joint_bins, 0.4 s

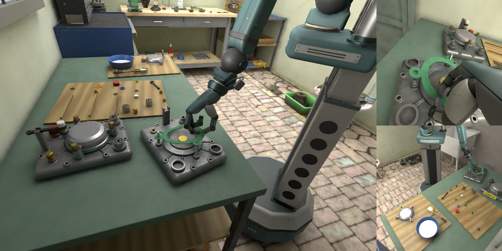R joints -66 57 103 -16 42, 269 546 866, -32 25 -91, 83 54 -14, 2, tips 18 33 107, 18 58 108, 7 44 67. Torso joints 747. Base. Camera 77 991 1251, 38 -71 -59, -86 -51 6

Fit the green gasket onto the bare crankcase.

128 129 127 128 128 0 128 128 128 128 128 128 128 128 128 128 128 128 128
